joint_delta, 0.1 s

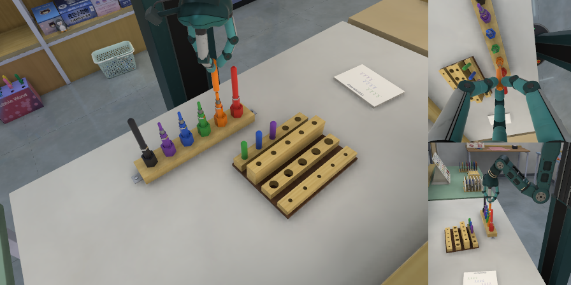R joints 26 -5 138 -16 -95 -162, 324 -151 209, 0 0 -100, -64 77 0, 9, tips 0 -11 151, 11 6 152, -12 7 152. Torso joints 817. Camera 746 -411 546, -56 31 -77, 59 80 -11

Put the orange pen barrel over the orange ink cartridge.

R496486491498522509491t500511494i484492491m515491491
